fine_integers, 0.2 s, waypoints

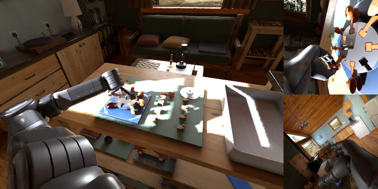R 362 -353 601, 100 3 -9, 5 -97 23, 96, tips 15 -12 123, 21 106 124, 4 106 125, -13 107 122, -28 104 102. L 319 617 81, -27 53 -80, -89 -46 -1, 8, tips 15 -35 124, 23 -58 125, 7 -58 125, -10 -43 56, -22 -41 51. Base. Head 49 38. Camera 74 66 534, 49 59 -64, 75 -66 -4
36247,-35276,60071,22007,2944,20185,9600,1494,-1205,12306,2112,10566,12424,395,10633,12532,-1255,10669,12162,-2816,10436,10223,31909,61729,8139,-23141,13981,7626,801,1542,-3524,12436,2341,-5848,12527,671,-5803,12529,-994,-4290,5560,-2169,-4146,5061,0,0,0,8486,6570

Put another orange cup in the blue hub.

36228,-35274,60079,22015,2937,20183,9600,1492,-1201,12307,2113,10562,12425,393,10631,12533,-1256,10666,12164,-2816,10434,10224,31990,61547,7861,-22929,14216,7497,0,1701,-5343,11735,2189,-4967,12223,575,-4917,12109,-1028,-4234,5579,-2096,-4070,5112,-1,-2,0,8469,6566
